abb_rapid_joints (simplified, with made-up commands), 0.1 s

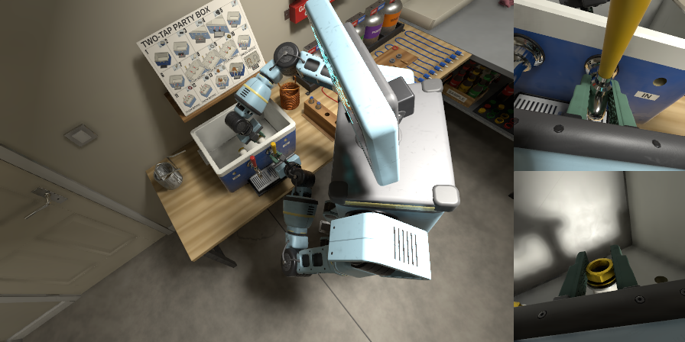R joints 112 28 -122 86 104 -87 -83, 456 -239 148, -28 -29 -91, -63 -66 41, 30. L joints 44 11 -78 117 -16 -61 -129, 363 -144 163, 69 -63 -36, -68 -74 0, 23. Torso joints 496. Base. Camera 175 386 1079, 24 -42 -87, -96 -22 -16
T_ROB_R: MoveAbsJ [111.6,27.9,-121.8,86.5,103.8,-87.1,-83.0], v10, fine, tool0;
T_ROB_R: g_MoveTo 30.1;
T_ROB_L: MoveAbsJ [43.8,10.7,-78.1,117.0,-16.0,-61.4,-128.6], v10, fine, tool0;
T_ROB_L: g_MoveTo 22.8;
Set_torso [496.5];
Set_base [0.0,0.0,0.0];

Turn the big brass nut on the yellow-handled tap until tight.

T_ROB_R: MoveAbsJ [110.5,24.1,-122.5,81.7,105.6,-92.3,-84.3], v200, fine, tool0;
T_ROB_R: g_MoveTo 0.0;
T_ROB_L: MoveAbsJ [44.0,10.7,-78.2,116.9,-15.6,-61.1,-128.8], v10, fine, tool0;
T_ROB_L: g_MoveTo 0.0;
Set_base [0.0,-0.1,0.0];
